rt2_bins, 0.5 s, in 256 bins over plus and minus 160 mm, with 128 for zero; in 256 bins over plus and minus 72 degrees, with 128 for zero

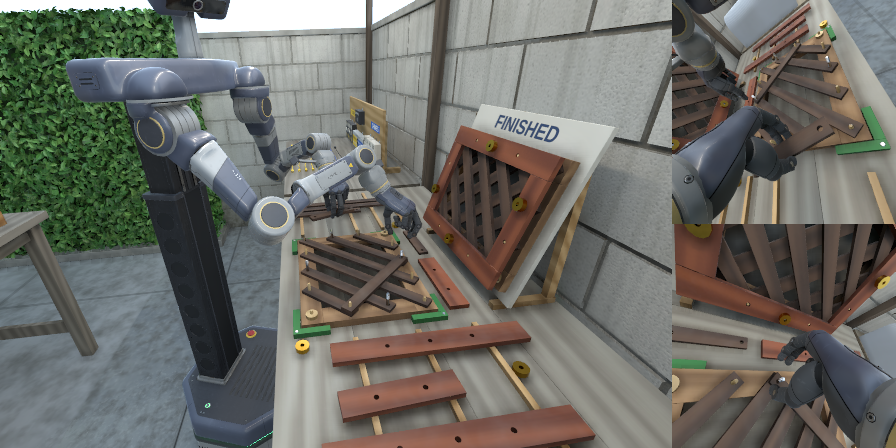R 587 4 106, 0 1 -100, 99 -13 0, 40, tips 16 19 124, 24 74 126, 7 75 125, -10 41 65, -22 39 58. L 359 122 104, 0 0 -100, -64 76 0, 25, tips 15 -26 124, 24 -67 125, 6 -67 125, -10 -43 56, -22 -42 51. Base. Camera 599 -843 536, -21 88 -43, 98 21 -4

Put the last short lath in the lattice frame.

0 144 177 127 126 129 141 149 127 129 128 128 128 128 128 128 128 128 128 128 128 128 129 97 86 129 127 128 137 226 128 128 128 128 128 128 128 128 128 128 128 128 128 128 128 128 128 128
